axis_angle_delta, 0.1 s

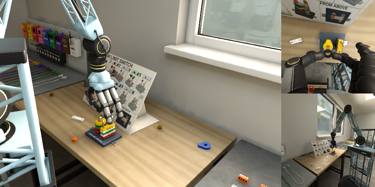R 285 -379 129, 0 0 -100, -92 -40 0, 20, tips 0 -23 158, 30 95 176, 0 20 160, -30 96 176. Camera -610 -166 636, 83 -37 -43, -39 -92 3

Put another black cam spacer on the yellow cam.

position: -0.1 0.1 -0.2; gripper: 0.5; thumb: 0.0 0.4 -0.2; index: 0.0 0.0 0.0; middle: 0.0 -0.7 -0.3; ring: 0.0 0.0 0.0
